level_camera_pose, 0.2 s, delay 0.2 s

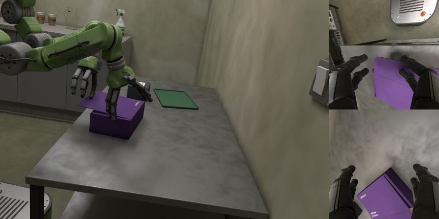R -69 349 960, 36 92 17, -72 39 -57, 126, tips 18 -74 147, 18 74 146, -18 74 146, -18 -74 146. L -267 372 1096, -4 91 -41, 14 41 90, 76, tips 18 46 147, 18 -46 147, -18 -46 147, -18 46 146. Base. Camera 496, 5 34 94, 99 -15 0
R483587490536592517428539443126t500500500i500500500m500500500r500500500 L433593524496591459514541590076t500500500i500500500m500500500r500500500 B500500500

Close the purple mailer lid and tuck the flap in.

R494589516520595523472528408126 L433593524495591458513542590076r500501500
